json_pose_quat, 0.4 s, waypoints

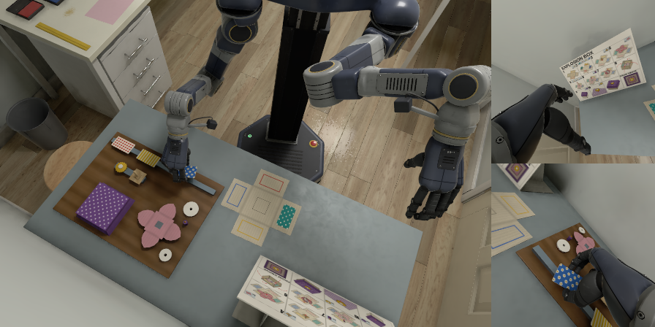R 448 -343 63, 2 -1 -100, 100 -4 3, 39, tips 15 20 124, 24 73 125, 6 74 125, -10 41 61, -22 40 55. L 556 233 381, 0 0 -100, -100 0 0, 96, tips 15 12 123, 21 -106 124, 4 -106 125, -13 -107 122, -28 -104 102. Base. Camera 854 -92 1020, -43 -5 -90, -14 99 1
{"right": {"position": [0.448, -0.343, 0.063], "rotation": [0.011, 0.721, 0.693, 0.006], "gripper": 0.039, "thumb": [0.015, 0.020, 0.124], "index": [0.024, 0.073, 0.125], "middle": [0.006, 0.074, 0.125], "ring": [-0.010, 0.041, 0.061], "little": [-0.022, 0.040, 0.055]}, "left": {"position": [0.556, 0.233, 0.381], "rotation": [0.000, 0.707, -0.707, -0.001], "gripper": 0.096, "thumb": [0.015, 0.012, 0.123], "index": [0.021, -0.106, 0.124], "middle": [0.004, -0.106, 0.125], "ring": [-0.013, -0.107, 0.122], "little": [-0.028, -0.104, 0.102]}, "base": [0.000, 0.000, 0.000]}

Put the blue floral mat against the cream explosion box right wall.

{"right": {"position": [0.463, -0.275, 0.066], "rotation": [0.007, 0.529, 0.849, 0.008], "gripper": 0.025, "thumb": [0.015, 0.024, 0.124], "index": [0.024, 0.071, 0.125], "middle": [0.006, 0.072, 0.124], "little": [-0.021, 0.040, 0.055]}, "left": {"rotation": [0.001, 0.707, -0.707, -0.001]}}
